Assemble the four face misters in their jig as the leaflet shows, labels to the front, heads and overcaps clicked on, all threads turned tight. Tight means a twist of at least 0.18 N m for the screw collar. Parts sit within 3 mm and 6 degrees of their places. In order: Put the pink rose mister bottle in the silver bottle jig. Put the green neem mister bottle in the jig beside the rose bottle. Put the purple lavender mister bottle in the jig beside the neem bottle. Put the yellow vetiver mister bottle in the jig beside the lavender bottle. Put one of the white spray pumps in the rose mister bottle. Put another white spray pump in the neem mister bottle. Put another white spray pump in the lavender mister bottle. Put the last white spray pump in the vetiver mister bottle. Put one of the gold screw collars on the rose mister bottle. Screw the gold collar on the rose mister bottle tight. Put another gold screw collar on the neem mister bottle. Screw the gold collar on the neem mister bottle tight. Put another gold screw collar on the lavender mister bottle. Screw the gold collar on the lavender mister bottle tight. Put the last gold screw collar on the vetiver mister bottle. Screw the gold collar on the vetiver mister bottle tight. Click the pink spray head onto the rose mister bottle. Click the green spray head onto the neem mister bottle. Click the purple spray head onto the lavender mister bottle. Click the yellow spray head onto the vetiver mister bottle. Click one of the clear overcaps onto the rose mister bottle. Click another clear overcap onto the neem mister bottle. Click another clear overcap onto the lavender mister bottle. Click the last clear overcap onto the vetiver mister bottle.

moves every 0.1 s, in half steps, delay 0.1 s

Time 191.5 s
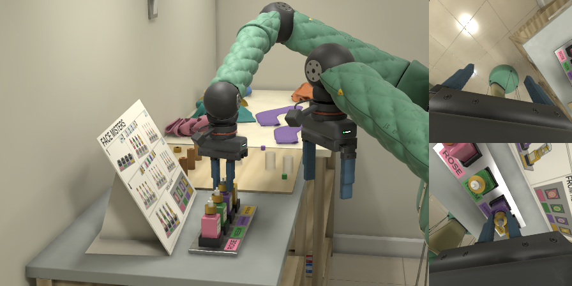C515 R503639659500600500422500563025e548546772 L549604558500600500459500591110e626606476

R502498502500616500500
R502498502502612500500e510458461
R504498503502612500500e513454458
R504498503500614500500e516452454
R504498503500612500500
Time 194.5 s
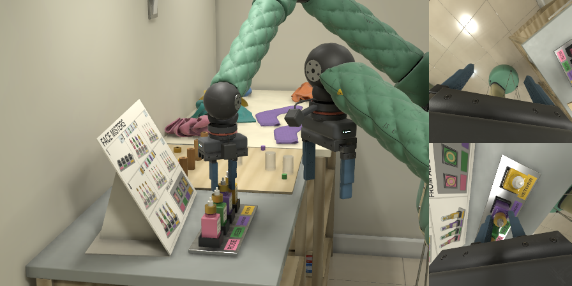C515 R503639659500600500582500557034e558524757 L549604558500600500459500591110e626606476

R504498503500384500500e462566536
R504500503500386498500
R502498502500384500500e467564527
R502498500500386500500e470560521
R504496501500388500500e475556518
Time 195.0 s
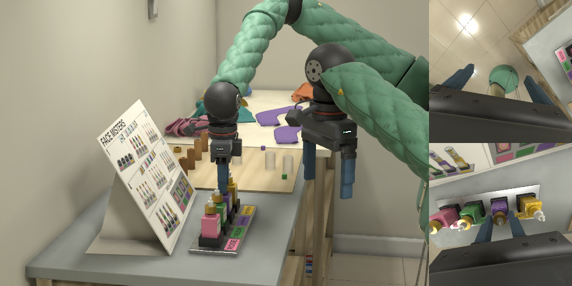C515 R503639659500600500491500600034e551539768 L549604558500600500459500591110e626606476

R504498501500386500500
R502498502500384500500e475560516
R502498502500386500500e478552511
R502498500500384500500
R504498501500382500500e479552507
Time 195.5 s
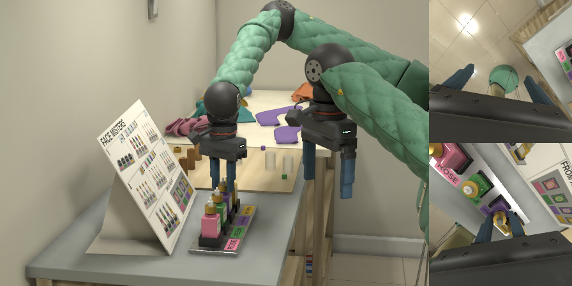C515 R503639659500600500410500543034e546552774 L549604558500600500459500591110e626606476

R502498502500386500500
R504496503500384500500e483544503
R502498502500386500500
R502496500500384500500e484542499
R502498500500402500500
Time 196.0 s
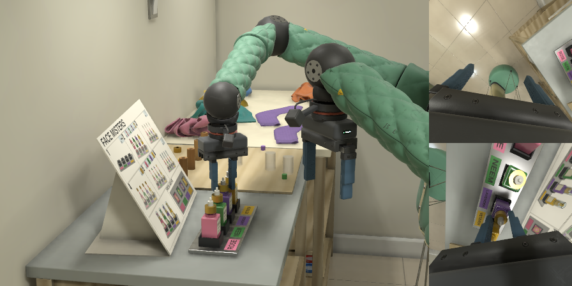C515 R503639659500600500417500445034e543562777 L549604558500600500459500591110e626606476

R502498500500444500500
R504498501500482500500
hold
R502496502500500500466
R502498502
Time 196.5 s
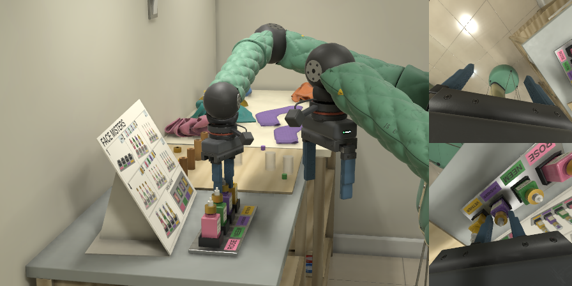C515 R503639659500600500441500419034e542565778 L549604558500600500459500591110e627605476

hold
hold
R502498502500518502500e498496489
R502498502500560502500
R504498501500596500500e504474487
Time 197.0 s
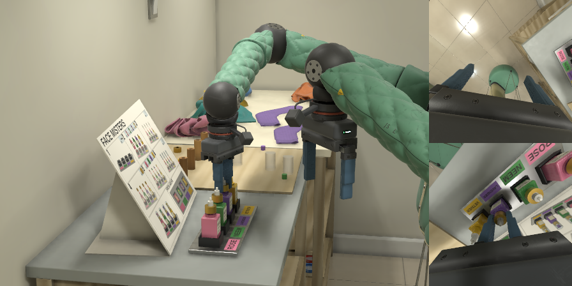C515 R503639659500600500434500425025e543563777 L549604558500600500459500591110e626605476

R504498501500612500500
R502498500500612500500e505468481
R502498502500614500500e507464479
R502498502500616502500
R502498502500612502500e508464477
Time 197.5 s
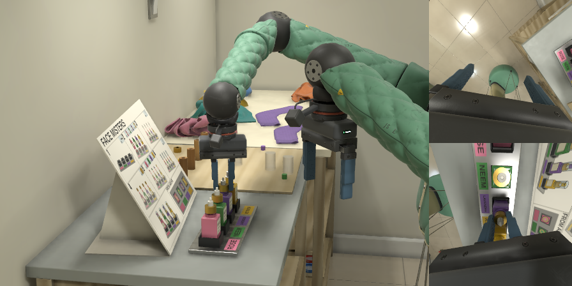C515 R503639659500600500401500515025e546553774 L549604558500600500459500591110e626606476

R502498502500612500500
R502498502500614500500e509458469
R502498502502616500500
R502498502502614500500e512454463
R502498502502614500500
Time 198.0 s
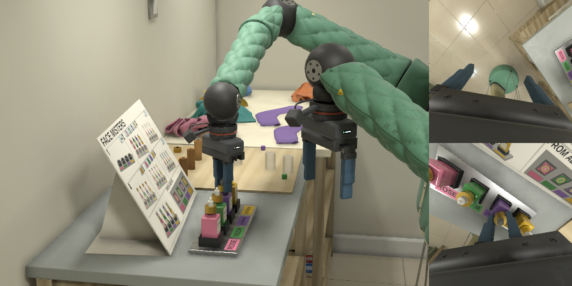C515 R503639659500600500461500592025e550541769 L549604558500600500459500591110e626606476

R502498502500614502500e515454460
R502498502500616502500
R502498502502614500500e518452450
R502498502502614500500
R502498502502614500500e524448441
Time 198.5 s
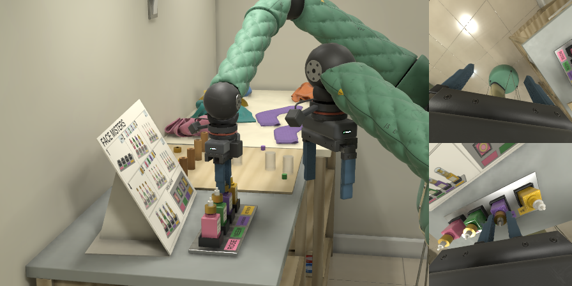C515 R503639659500600500558500581025e556527760 L549604558500600500459500591110e626606476

R501498504500614500500
R502498502500614500500e525450433
R504498503500616500500
R504496501502614500500e529452422
R502496502502600500500
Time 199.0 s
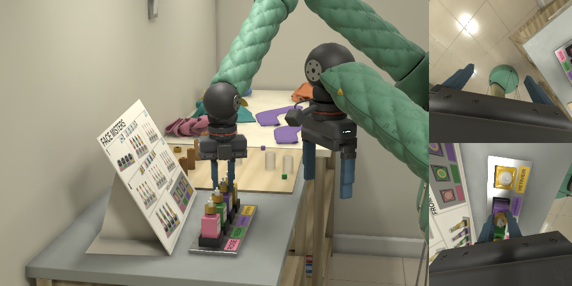C515 R503639659500600500600500494026e564513745 L549604558500600500459500591110e626606476

R502496502500556500500
R502496502
hold
R502496502500502500500
R502496500500502500511
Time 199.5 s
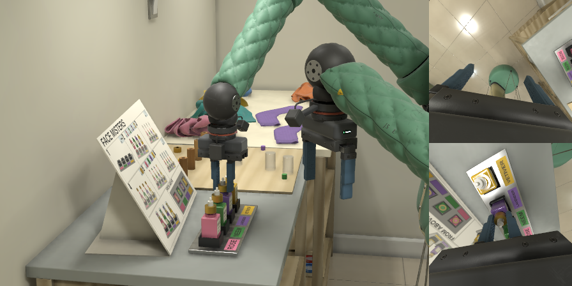C515 R503639659501600500592499460025e567510741 L549604558500600500459500591110e626605476

hold
hold
hold
R502490502
R504474503
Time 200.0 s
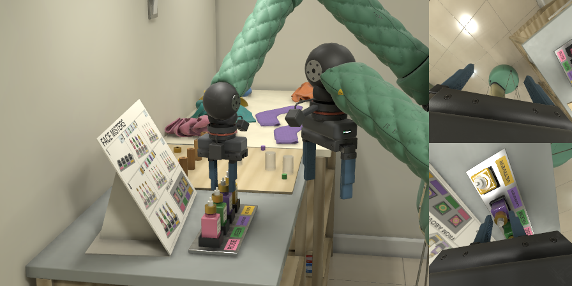C515 R503639659501600500592499460036e567510741 L549604558500600500459500591110e626605476

R504452503
R504430503e518482501
R498424514500496502500e520482513
R491440541500482502500e509498542
R484462570500466500506
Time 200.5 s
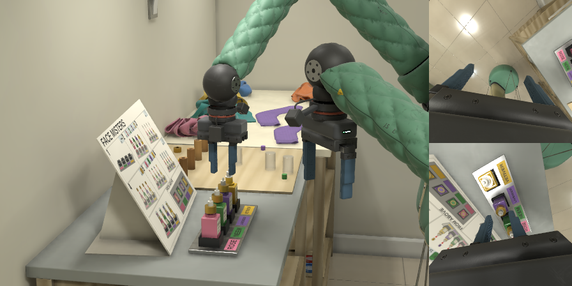C515 R503625660500600500593500462036e573505747 L550604558500600500459500591110e626605476

R479484592500452498500
R477498602500440500500e476554610
R479506606500434500500e470576625
R479506602500432500500e477578616
R479508604502430500500e487572603
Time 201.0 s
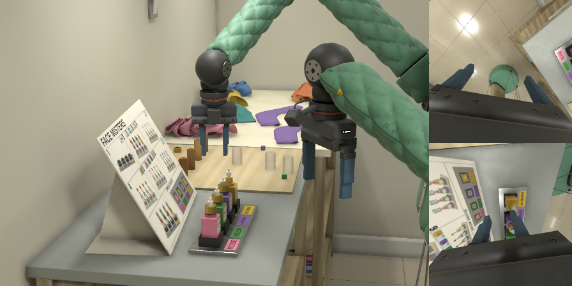C515 R497623685500600500599500511042e571518778 L549604558500600500459500591110e626606476

R480506600502430500500e494562586
R477506602500430500500e499558583
R477508602500430500500e504558578
R477508604500430500500e508560576
R477508604500430500500e509560570
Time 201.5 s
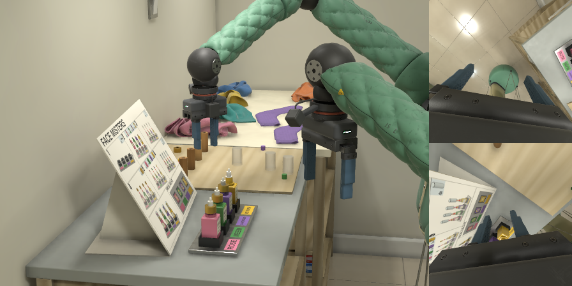C515 R491626711500600500573500568042e574532802 L549604558500600500459500591110e627606476

R477506604500430500500e512556565
R477508606500428500500e512554561
R479508602500430500500e513554555
R479508604502430500500e514552551
R477508606502428500500e514552549
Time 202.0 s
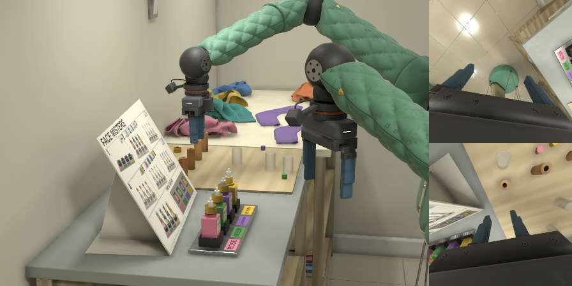C515 R485628738500600500519500598042e580546820 L549604558500600500459500591110e627606476

R478506600500430500500e513546543
R477506604500430500500e514546539
R479508602500430500500e515544535
R477506602500430502500e511542530
R477506602500430502500e508540526
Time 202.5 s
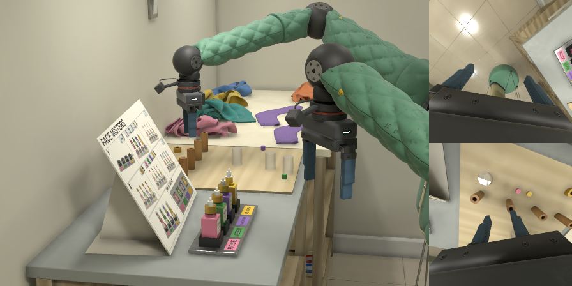C515 R479631765500600500457501590042e586557831 L549604558500600500459500591110e627606476

R477508606502430500500e508540524
R479510602502430500500e505538519
R477508602500430500500e503536517
R477506602500430500500e502534514
R477508604500430502500e498534512
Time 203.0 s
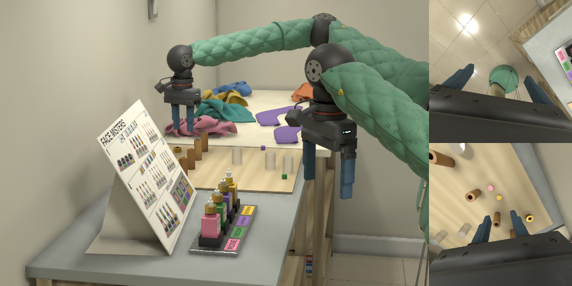C515 R472633791501600500412501547042e590566838 L549604558500600500459500591110e627606476

R480512600500432502500e496534510
R484518587502440500500e489528502
R486520571502448500500e488526500
R491524545500460502500e488526500
R496522524500474502500e488520498
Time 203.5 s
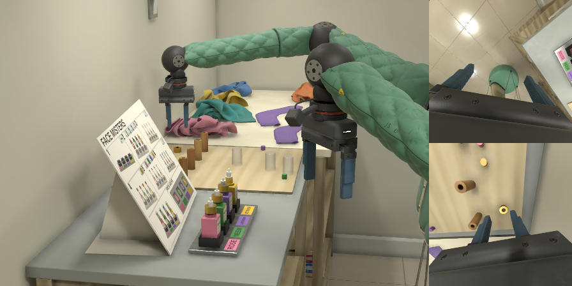C515 R467638813501600500400501495042e591572840 L549604558500600500459500591110e627606476

R500512510
hold
R502496500500500500500
hold
hold
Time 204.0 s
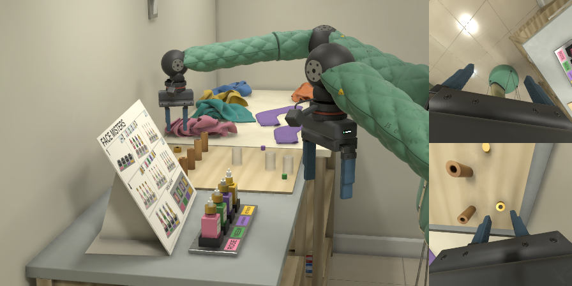C515 R467640815500600500401500487042e591573841 L549604558500600500459500591110e627606476

hold
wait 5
R502516502
R502534502
R504554503
R502560500e485526495
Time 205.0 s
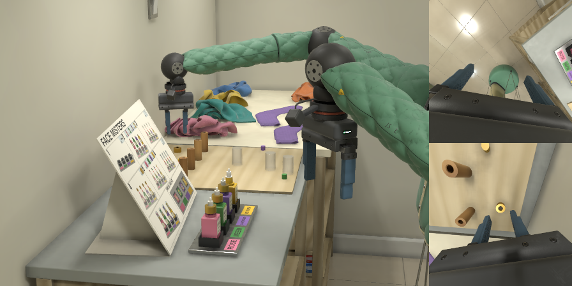C515 R467645815500600500401500487042e590576841 L549604558500600500459500591110e627606476

R504560501e483520493
R502542500e485516493
R502526500e487520496
R502514500e487512494
R502506500e489510494
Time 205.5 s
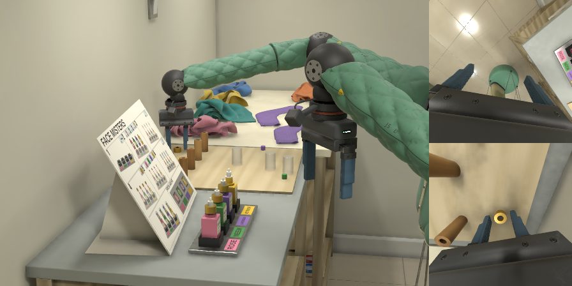C515 R467657815500600500401500487042e589580841 L549604558500600500459500591110e627606476

Re491508494
hold
R502496502500500500460
R502496502500500500460
R502498500500500500460
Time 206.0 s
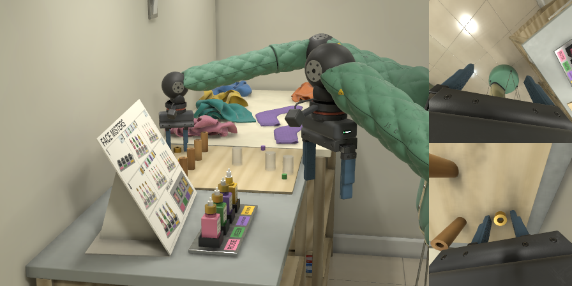C515 R467658815500600500401500487042e589580841 L549604558500600500459500591110e627606476

hold
R504498501500500500475
hold
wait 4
R502482502
R502466498500498502500
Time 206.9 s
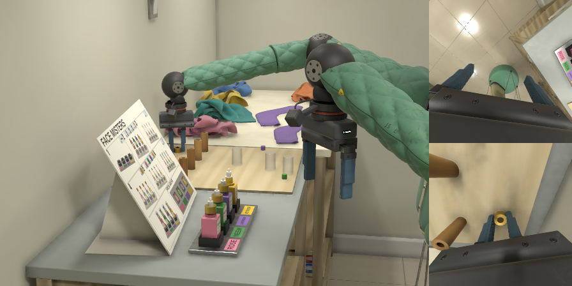C515 R467658815501600500401501487025e589580841 L549604558500600500459500591110e627606476

R507442481500488502500e497480493
R515430458500478500500e496470489
R524430429500466500500e494472489
R529446409500456500500e492480489
R532460402500448498500e486482486
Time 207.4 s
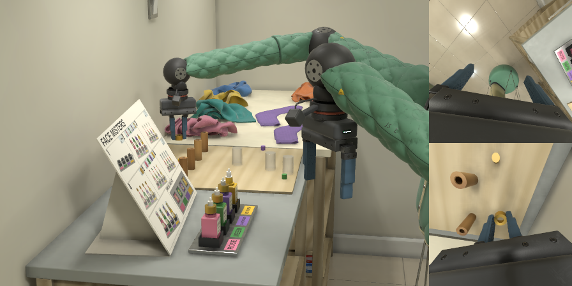C515 R470643804499600500405499469025e591573841 L549604558500600500459500591110e627606476

R533470398498446498500e484488485
R533476396498446500500e479490482
R535478398498446500500e479492482
R535478398500446500500e475492480
R533478396500446500500e470492475
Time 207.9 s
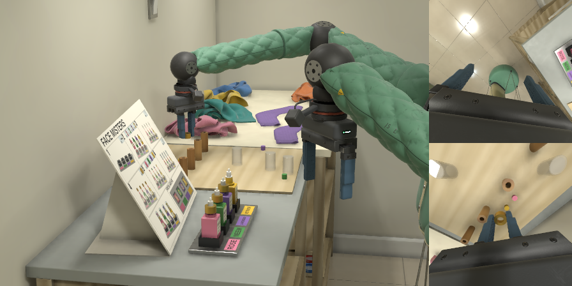C515 R478636777500600500431500428025e588569837 L549604558500600500459500591110e627606476

R533480394498446500500e464490470
R533480394498446500500e464490470
R533480396498446500500e463492468
R535480396500446500500e459492463
R535480394500446500500e456492458
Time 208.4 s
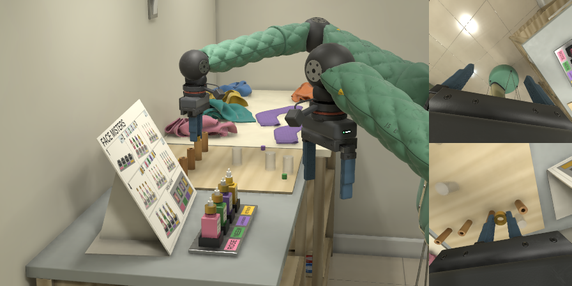C515 R486632749500600500474500404025e581565831 L549605558500600500459500591110e627606476

R535478394500446500500e454490456
R533480396498446498500e453492454
R533480396498446498500e451492450
R533480394498446500500e450494445
R533478394498446500500e450494443
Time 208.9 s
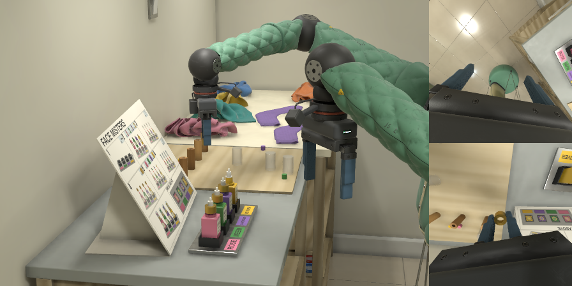C515 R494627721501600500523500403025e570562819 L549604558500600500459500591110e627606476

R535478396500446500500e449496439
R535480398500446500500e450494435
R535480394498444500500e449494429
R533482396498446500500e451496429
R532488406498452500500e452504431
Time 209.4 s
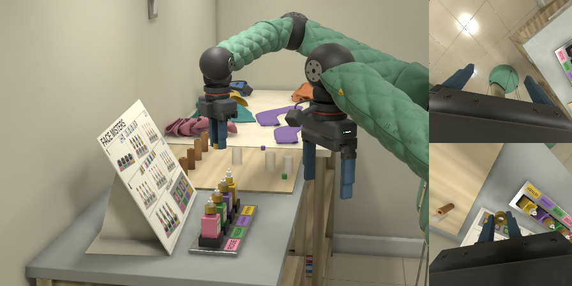C515 R502622693501600500566500425025e559559804 L549604558500600500459500591110e627606476

R527498419500458500500e457508438
R519508446500468500500e467514456
R513518468500476500500e475518470
R506512487
R505504497498496502500
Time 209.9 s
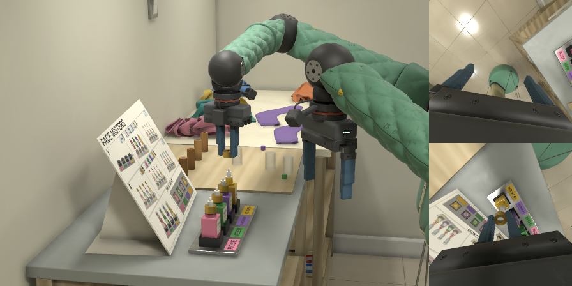C515 R507624677501600501586500449025e552561794 L549604558500600500459500591110e626606476

hold
hold
hold
hold
hold
hold
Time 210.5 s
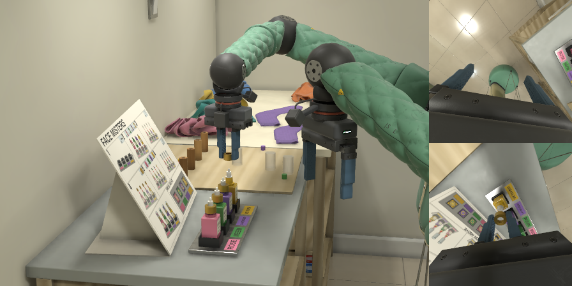C515 R507624677500600500586500449025e552561795 L549604558500600500459500591110e627606476

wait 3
R502506502
R504518503
R504532503
R502540502e487522492
R502536502
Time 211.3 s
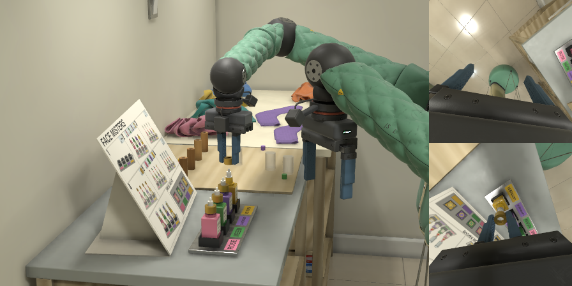C515 R507629677500600500586500449025e551564795 L549604558500600500459500591110e627606476

R502526500
R502518500500500500500
R502512500
R504508503
R504504503
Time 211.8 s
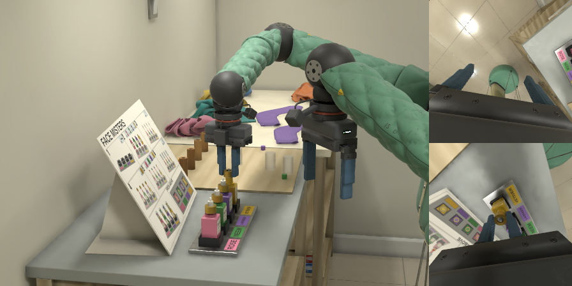C515 R507636677500600500586500449025e550567795 L549604558500600500459500591110e627606476

hold
R502498500
hold
hold
R502500502
R502502502500508500500
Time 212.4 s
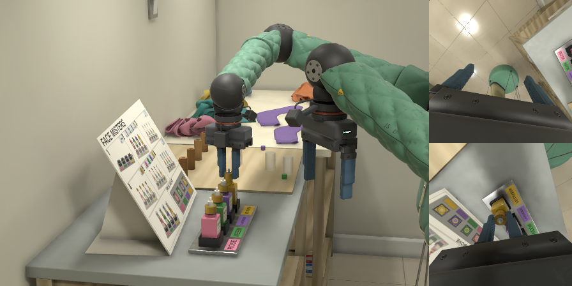C515 R507637677500600500586500449025e550567795 L549604558500600500459500591110e627606476

R502502502500546500500e498492489
R504500503500588500500e501476484
R504500503500610500500
R502500502500616500500e503470484
R502500502500614500500
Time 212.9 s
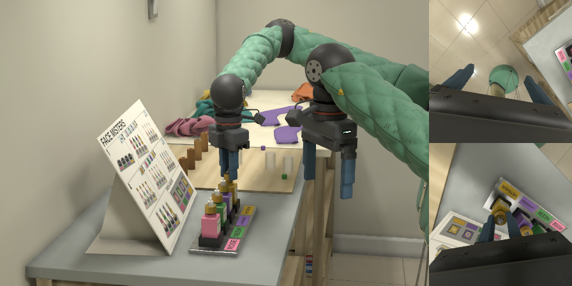C515 R507637677500600500540500408025e551561794 L549604558500600500459500591110e627606476

R502500502500614500500e503470482
R502500502500614500500
R502500502502616500500e504464478
R502500502502614500500e504460474
R502500502502616500500
